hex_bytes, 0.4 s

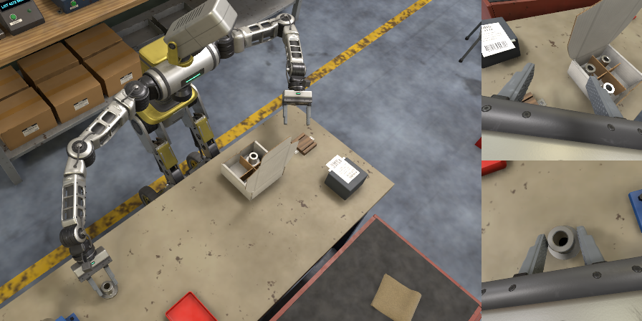R -321 1390 443, 44 75 -49, -74 0 -67, 45. L 323 1257 1066, 2 46 -89, -100 0 -2, 78. Base. Camera 1429, 7 82 57, 100 -8 0

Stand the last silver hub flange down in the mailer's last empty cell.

8368027C4800800800C7080080080080080080049D800800800
